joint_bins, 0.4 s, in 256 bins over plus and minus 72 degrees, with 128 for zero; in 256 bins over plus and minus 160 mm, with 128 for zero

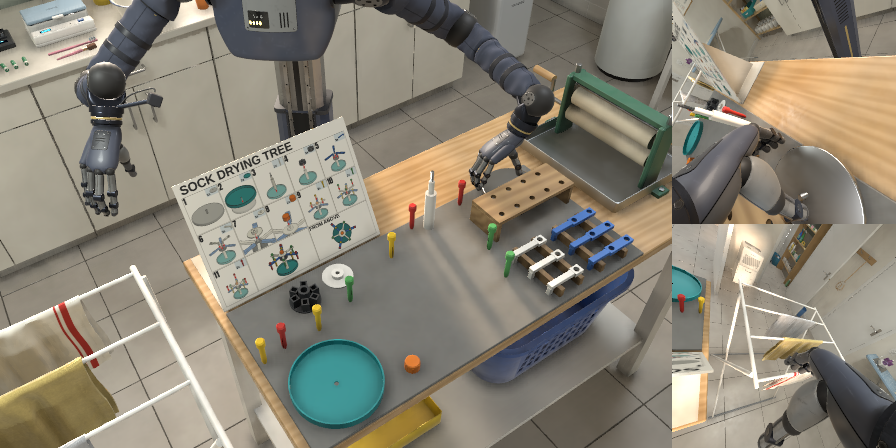R joints 35 38 -25 116 33 -94 35, 546 -240 1129, 0 0 -100, 100 0 0, 96, tips 15 -12 123, 21 106 124, 4 106 125, -13 107 122, -28 104 102. L joints -42 37 47 93 81 -88 -115, 186 552 918, 9 19 -98, -24 96 17, 92, tips 15 7 124, 21 -100 126, 4 -100 125, -13 -100 122, -27 -98 106. Torso joints 870. Base. Camera 1439 382 1984, -69 -14 -71, -15 99 -5

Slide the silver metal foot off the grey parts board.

128 128 128 128 128 128 128 255 128 128 128 128 128 128 128 128 128 128 128 128 128 128 128 133 129 121 120 125 132 123 242 128 128 128 128 128 128 128 128 128 128 128 128 128 128 128 128 128 128 128
